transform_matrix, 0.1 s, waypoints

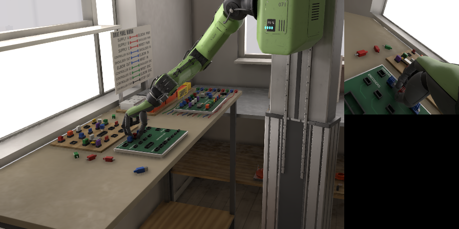R 388 -426 36, 16 -1 -99, 64 -75 12, 12, tips 15 33 124, 23 55 124, 5 64 125, -10 43 56. Base. Camera 1311 617 545, -70 -65 -30, -67 74 -4
matrix: 0.746 0.645 0.165 0.388 0.656 -0.755 -0.015 -0.426 0.115 0.119 -0.986 0.036; gripper: 0.012; thumb: 0.015 0.033 0.124; index: 0.023 0.055 0.124; middle: 0.005 0.064 0.125; ring: -0.010 0.043 0.056
base: 0.000 0.000 0.000

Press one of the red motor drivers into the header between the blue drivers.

matrix: 0.743 0.645 0.179 0.388 0.658 -0.753 -0.018 -0.426 0.123 0.130 -0.984 0.038; gripper: 0.022; thumb: 0.015 0.029 0.124; index: 0.024 0.067 0.125; middle: 0.006 0.066 0.125; ring: -0.010 0.041 0.064
base: 0.000 0.000 0.001
